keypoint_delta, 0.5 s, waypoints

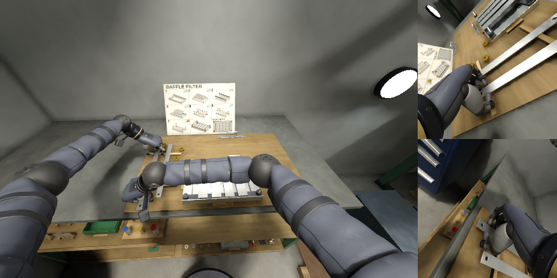R -257 532 251, -1 98 18, -100 0 -5, 9, tips 17 29 106, 18 62 108, 6 43 74, -10 40 66, -21 39 60. L -266 532 490, 0 100 0, -100 0 -5, 9, tips 17 -29 107, 18 -62 108, 6 -44 74, -10 -40 66, -22 -39 59. Base. Camera 1400, 0 65 76, 100 0 0

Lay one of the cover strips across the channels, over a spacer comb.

R524470503488500500506500497t500506498i501493497m500500494r500501495l501501496 L506471501508499497490500500t501494498i501506497m500500494r500499495l501500497 B500500500
